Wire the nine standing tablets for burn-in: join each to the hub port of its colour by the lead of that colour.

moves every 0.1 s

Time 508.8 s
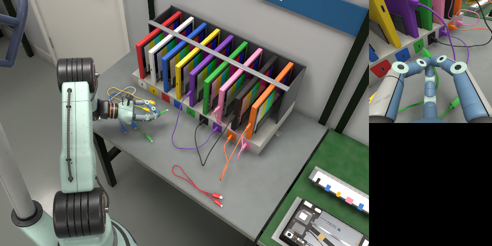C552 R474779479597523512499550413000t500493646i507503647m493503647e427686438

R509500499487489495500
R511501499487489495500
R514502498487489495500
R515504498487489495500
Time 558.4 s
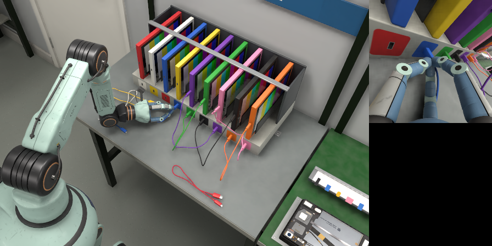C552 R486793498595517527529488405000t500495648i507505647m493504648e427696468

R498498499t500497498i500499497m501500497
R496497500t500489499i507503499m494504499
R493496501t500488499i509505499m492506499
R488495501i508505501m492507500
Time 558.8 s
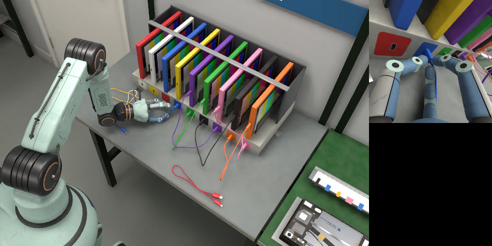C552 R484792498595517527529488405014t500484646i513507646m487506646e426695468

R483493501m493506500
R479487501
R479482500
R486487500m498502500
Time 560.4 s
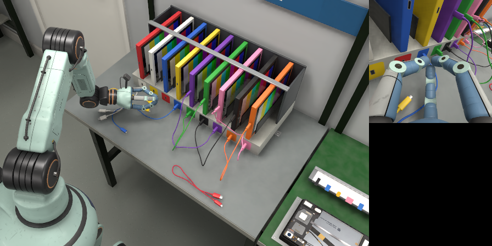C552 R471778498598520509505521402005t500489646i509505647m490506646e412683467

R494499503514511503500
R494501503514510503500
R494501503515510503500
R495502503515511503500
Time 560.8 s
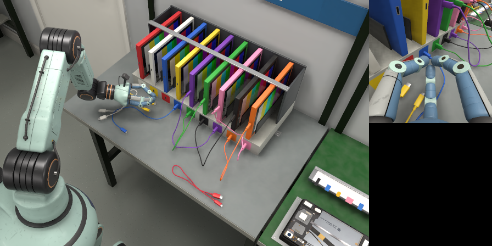C552 R468778499597523499489542410006t500489647i509505647m490506647e410683468

R494502503514511503500
R494503503514511503500
R494503503514511503500
R494502502514511503500
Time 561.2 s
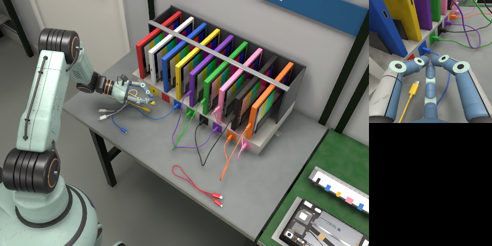C552 R465780500595529488472559424006t500489647i509505647m490506647e408684468

R494502503514511503500
R495503503514511503500
R495503503514511503500
R494503503514511503500
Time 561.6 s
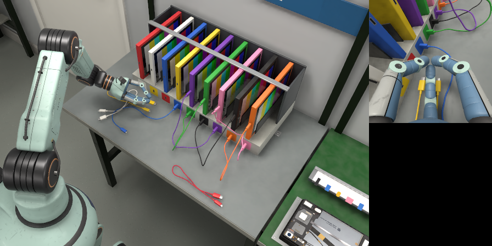C552 R463781501591536479458571444006t500489647i509505647m490506647e408685468

R494503504514511503500
R494503504513511503500
R494502504514512503500
R494502503514512503500
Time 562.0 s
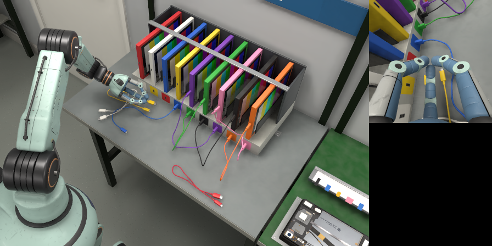C552 R460783503585545472447579468006t500489647i509505647m490506647e408685468

R494503504514512503500
R494503504513512503500
R494503504512512503500
R494503504513512502500
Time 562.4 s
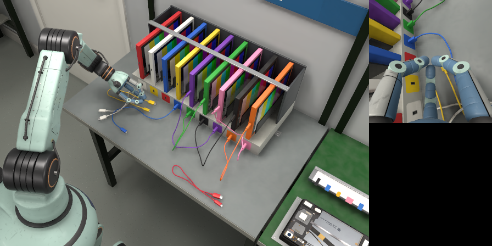C552 R457784504577555467441580494006t500489647i509505647m490506647e408684468

R495503504513512502500
R494503505513512503500
R494503505513512503500
R494502505512512503500
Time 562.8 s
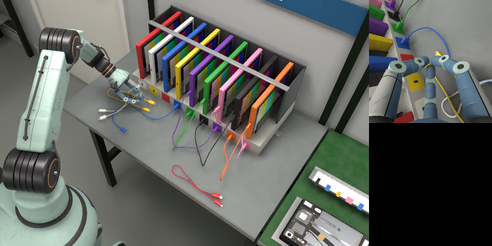C552 R454786506569564466440577521006t500489647i509505647m490506647e409683468

R495502504510510502500
R497504503507507502500
R499512501
R500520500
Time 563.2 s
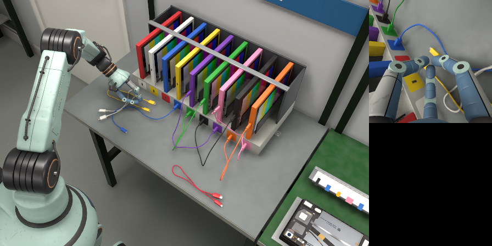C552 R453790507565568465440573532006t500489647i509505647m490506647e410684468

R501519500500500500500
R501513500
R501507499
hold
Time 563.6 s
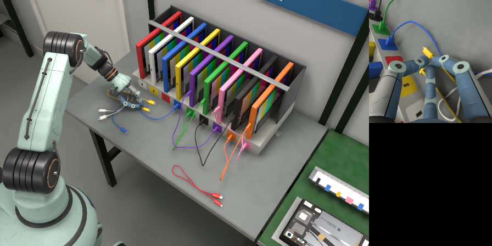C552 R453795507565568465440573532006t500489647i509505647m490506647e411689470

hold
hold
R501500499
R503501498500499500500
R504502498500498500500
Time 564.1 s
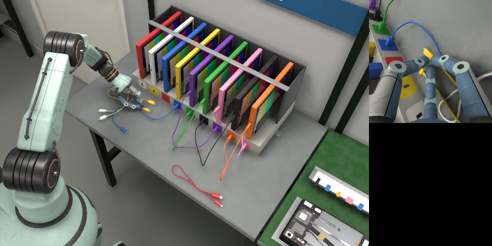C552 R454795506565568466440573532006t500489647i509505647m490506647e411688469

R504502498500497500500
R504502497500497500500
R503503497500498500500
R502504498
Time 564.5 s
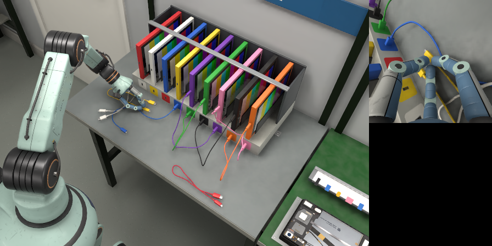C552 R455796505566568468439573530006t500489647i509505647m490506647e412687469

R502504499
R501503500
R500502500
R499502500
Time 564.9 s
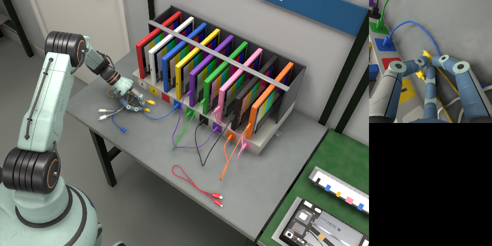C552 R456798505566568468439573530006t500489647i509505647m490506647e412688469

R500503500
R500503500
R500503500i500501500
R500503500
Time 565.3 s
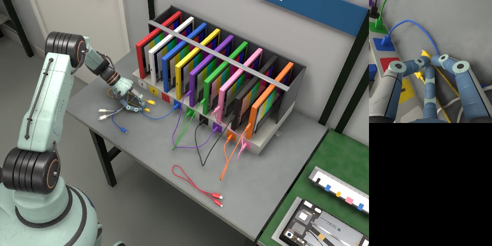C552 R456798505566568468439573530005t500489647i510503646m491504646e412689470

R500500500
Ri500503500m500502501
Ri500504500
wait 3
Rt500506500i497500501m505498500
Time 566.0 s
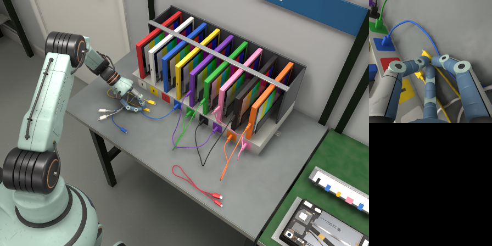C552 R456798505566568468439573530005t500489647i509505646m491505647e412689469

Ri497499501
R500501500t500506500i496499501m505498500
R501501500t500507499i495498499m506497499
Rt500508499i494497499m507497499
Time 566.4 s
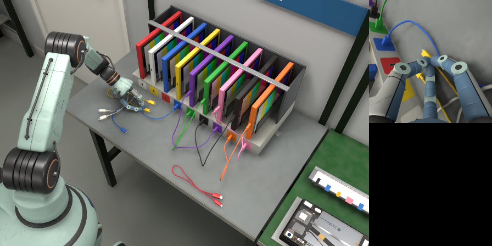C552 R455798505566568468439573530000t500493648i508504648m493503648e412689469

R501502500i493497499
Ri492497498m506497498
R501503499t500509495i493497496m507496496
Rt500513493i489495493m512494493
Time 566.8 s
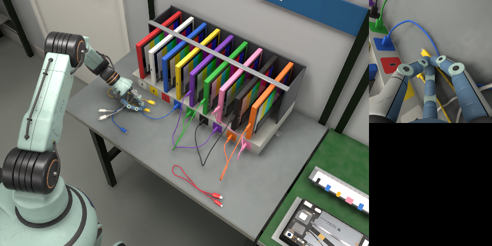C552 R455798505566568468439573530000t500493650i507503649m494503649e412689470

Ri488495493m513494492
Rm513494493
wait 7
R501500499
R501497499
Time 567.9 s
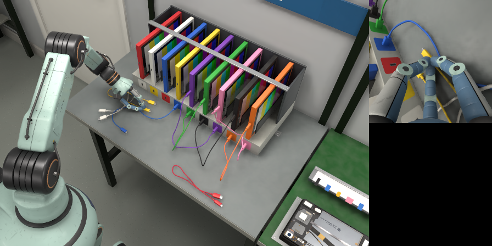C552 R456798505566568468439573530000t500494649i507504648m494504649e412689469

R501493499
R500488500t500512494i488493493m513492492
R500483501t500513493i487492492m514491491
R500482500t500514493i486492492m515490491
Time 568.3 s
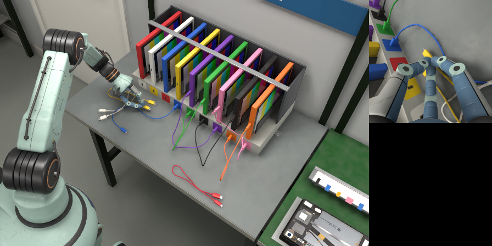C552 R456792505566568468439573530000t500494649i506504648m495504649e412685468

R500488500t500515492i485491490m516490489
hold
Rm516489489
hold
R500500499500501500500
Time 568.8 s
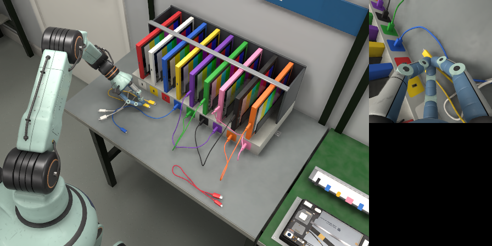C552 R456790505566568468439573530000t500495649i506504648m495504649e412683467

R496499495500506500500
R492499490500511500500
R490499487500514500500
R490499487500515500500
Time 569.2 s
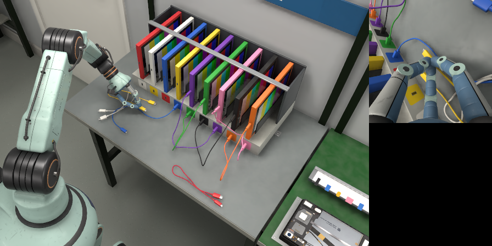C552 R452789501560568458445573540000t500495649i506504648m495504649e412683467

R491500487500515500500
R491502487500515501500
R490504487500514501500
R490506487500515500500
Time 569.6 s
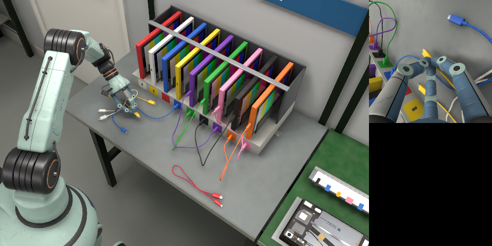C552 R448791494549568446454573551000t500495649i506504648m495504649e413685468

R491510487500515500500
R492514488499513501500
R495513493500508501500
R498510498500503500500
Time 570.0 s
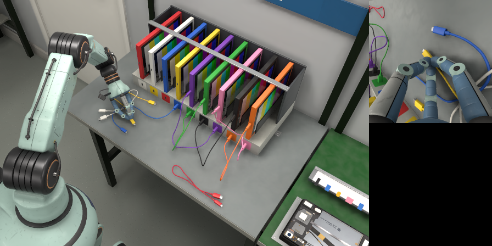C552 R445796490540568439463573557000t500495649i506504648m495504649e414689469

R500507499
R500505500
R500503500
hold
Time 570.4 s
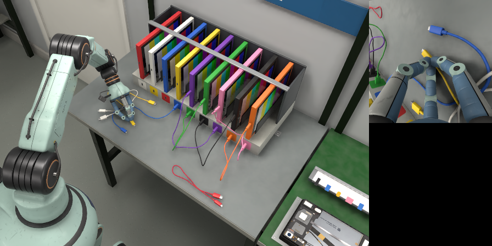C552 R444798490540568439463573557000t500495649i506504648m495504649e414691470

R500500500t500511495i489494494m512492493
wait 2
Rt500506495i493496495m507495494
Rt500497497i501500497m499499497
Rt500489499i506503498m493503498
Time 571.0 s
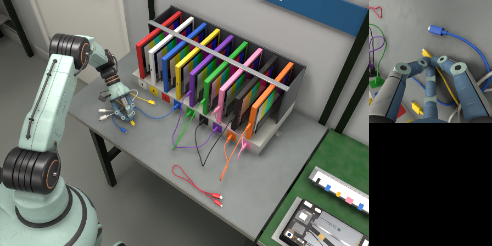C552 R445798490540568439463573557000t500492648i508504647m493504648e414691470

Rt500492499i506504499m493503499
Ri505504500m494504499
Rt500499499i503502500m497502500
hold
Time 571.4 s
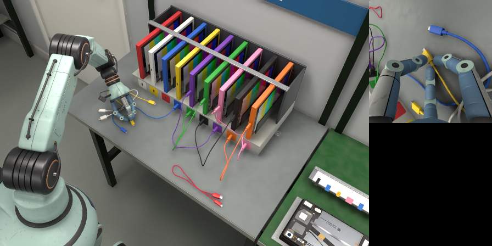C552 R445798490540568439463573557013t500485647i512507646m487507646e414691470

Ri501500501
R499500501
R498498502
R498495504
R497492505
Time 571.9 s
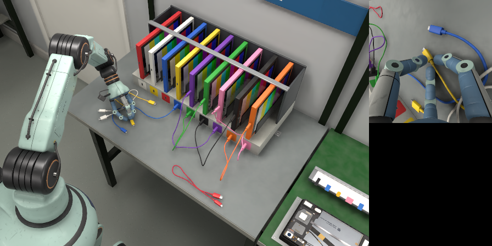C552 R444797491540568439463573557014t500485647i513507647m487507647e414691470

R497488504i499500500
R499485502
R500489500
hold
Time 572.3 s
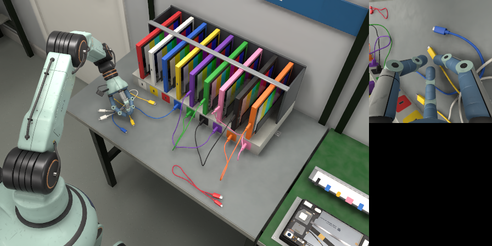C552 R443791492540568439463573557013t500485647i513507647m487507647e413688469

hold
hold
R504496492499499500500t500501499i497498498m502499499
R508492482499497499500t500505498i493496496m506496497
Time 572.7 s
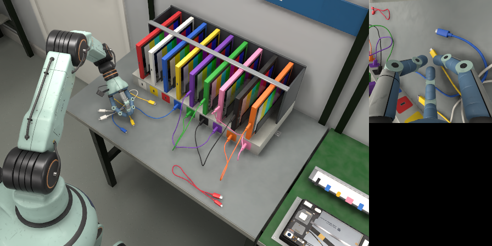C552 R444790490541568439462574556011t500486646i511506646m488507646e414687468

R514488470498496498500t500501500i498499499m501499499
R519486460497494498500t500503499i496498498m504498498
R521487455497493498500t500505498i494496497m506497497
R521489453498493499500t500507497i492495496m508495496
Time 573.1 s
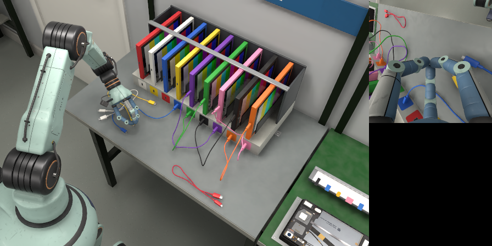C552 R453785473548564441459577550000t500491644i506503644m493504644e417674462

R521490453498493499500
R521491452497493499500t500497502i503502502m497502502
R520493453497493499500t500499501i501501501m499501501
R521494453498492499500t500498501i502502502m498502502
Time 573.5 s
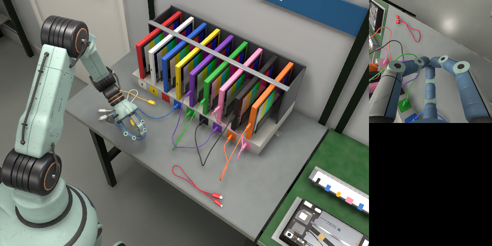C552 R462781452555562444455578543003t500490646i507504645m492504645e421664453

R524495453498492500500t500502499i497499499m503499499
R528496455498492501500t500498501i503502502m498502502
R533499460499492501500t500502499i498499499m502499499
R537501464500492501500t500505498i494497497m505497497
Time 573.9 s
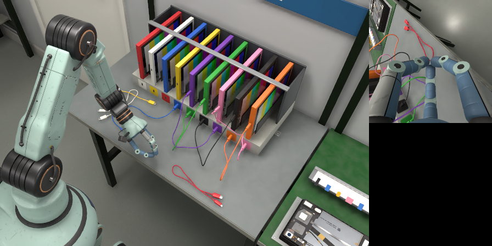C552 R475780433561562451449578536002t500490645i507504645m492505645e429657445

R541504468501492501500t500498501i501501501m499501501
R543505472501492501500t500500501i499499499m502499499
R545506474501491501500t500498502i503502502m498501502
R545507475502491500500
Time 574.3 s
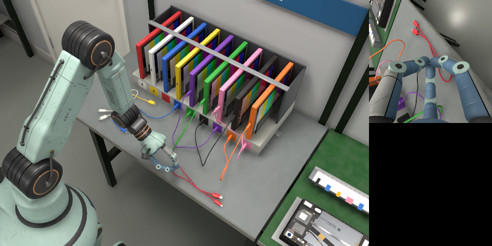C552 R494783421565565460443576530003t500490647i508504646m492505646e441656436

R545507474502491500500
R546506474502491501500
R546505473502491501500
R545505474502491501500
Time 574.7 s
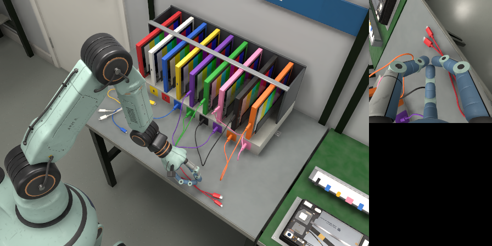C552 R513786410567568470437574525005t500489647i509505647m491505647e454658425

R537504479502492500500
R525504486501494500500
R514512493
R506520498
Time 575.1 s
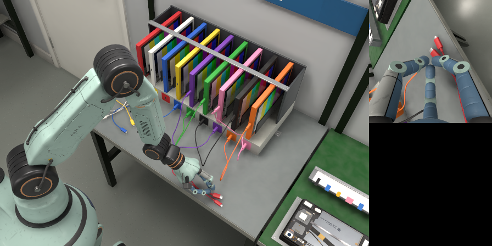C552 R522790405569569476435573521005t500489647i509505647m491505647e462661417

R502519500501500499500
R501513500
R500506500
R500502500
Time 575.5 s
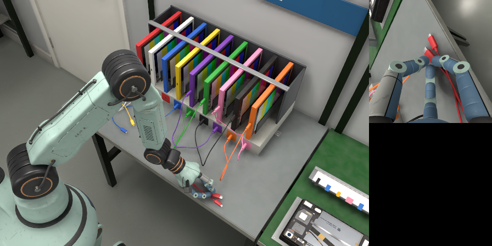C552 R523795405569568477435573522005t500489647i509505647m491505647e466666418

hold
hold
R502503501500502500500
R504506501500504500500
R503506502500504500500
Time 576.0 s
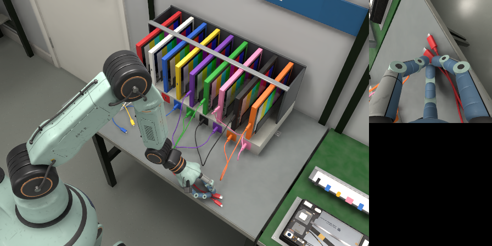C552 R523796405569568475436573524005t500489647i509505647m491505647e467668419

R502504502500503500500
R501502503500504500500
R501501504500507500500
R502500506500508500500
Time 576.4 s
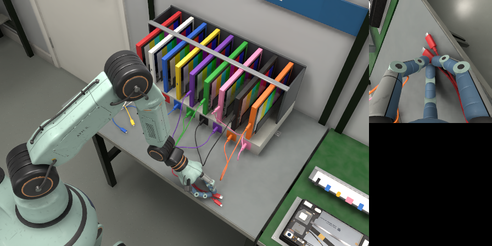C552 R524797406567568470438573529005t500489647i509505647m491505647e466669422

R502500506500508500500
R501500504500505500500
hold
hold
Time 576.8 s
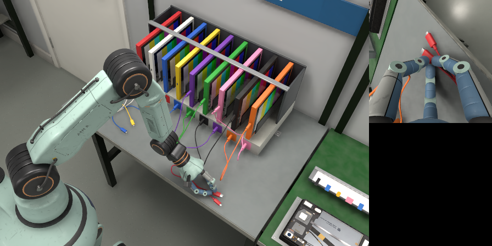C552 R524797408564568465441573533005t500489647i509505647m491505647e466670424

hold
R500501499500496500500
R500501498500493500500
R500502498500495500500
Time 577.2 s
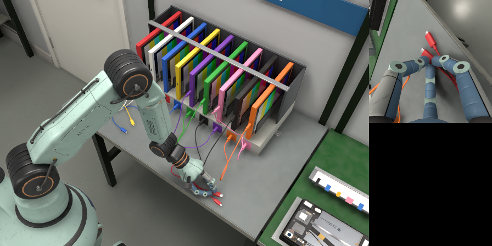C552 R524798408566568468439573530005t500489647i509505647m491505647e466670423

R500503499
R500503501
R500503501i501501500
R500504500m500501500
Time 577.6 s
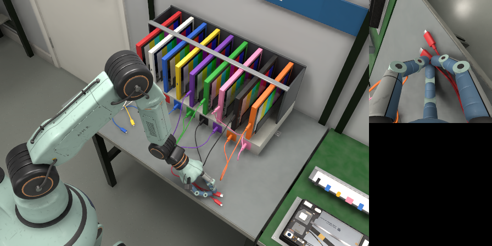C552 R524798408566568469438573529004t500489647i509504646m491504646e467670423

R500500500
Ri500503501m499503501
R501500500i500504501
hold
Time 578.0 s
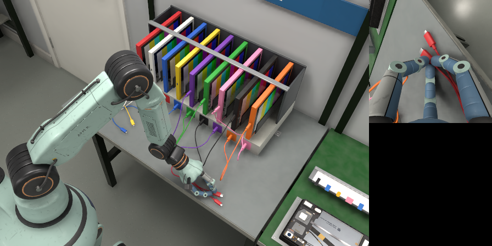C552 R524798407566568469438573529005t500489647i509504646m491505646e467670423

hold
hold
Rt500506500i496500501m504499501
R500501500i496499500m504498500
Rt500506499i495498500m505498500
